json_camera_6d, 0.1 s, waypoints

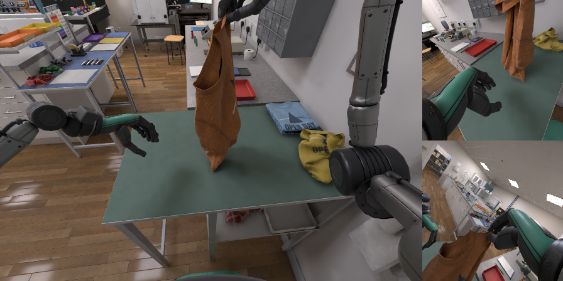R 36 -247 338, -56 31 77, -66 -73 -19, 0, tips 17 44 122, 20 59 126, 4 55 124, -12 51 122, -28 53 110. L -182 14 492, 42 70 58, -40 71 -58, 40, tips 15 -19 125, 21 -74 126, 4 -75 125, -13 -74 122, -28 -77 110. Base. Head -5 44. Camera 1422, 0 -70 -71
{"right": {"position": [0.036, -0.247, 0.338], "rotation": [-0.502, 0.613, -0.610, -0.661, -0.727, -0.187], "gripper": 0.000, "thumb": [0.017, 0.044, 0.122], "index": [0.020, 0.059, 0.126], "middle": [0.004, 0.055, 0.124], "ring": [-0.012, 0.051, 0.122], "little": [-0.028, 0.053, 0.110]}, "left": {"position": [-0.182, 0.014, 0.492], "rotation": [0.815, -0.010, -0.580, -0.401, 0.712, -0.576], "gripper": 0.040, "thumb": [0.015, -0.019, 0.125], "index": [0.021, -0.074, 0.126], "middle": [0.004, -0.075, 0.125], "ring": [-0.013, -0.074, 0.122], "little": [-0.028, -0.077, 0.110]}, "base": [0.000, 0.000, 0.000], "head": [-0.087, 0.768]}

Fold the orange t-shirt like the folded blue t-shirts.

{"right": {"position": [0.028, -0.287, 0.297], "rotation": [-0.487, 0.622, -0.613, -0.606, -0.746, -0.277], "gripper": 0.000, "thumb": [0.019, 0.066, 0.111], "index": [0.020, 0.041, 0.118], "middle": [0.005, 0.048, 0.121], "ring": [-0.012, 0.051, 0.122], "little": [-0.028, 0.053, 0.110]}, "left": {"position": [-0.182, 0.014, 0.492], "rotation": [0.816, -0.008, -0.578, -0.403, 0.711, -0.577], "gripper": 0.040, "thumb": [0.015, -0.019, 0.125], "index": [0.021, -0.074, 0.126], "middle": [0.004, -0.075, 0.125], "ring": [-0.013, -0.075, 0.122], "little": [-0.028, -0.077, 0.109]}, "base": [0.000, 0.000, -0.001], "head": [-0.092, 0.762]}
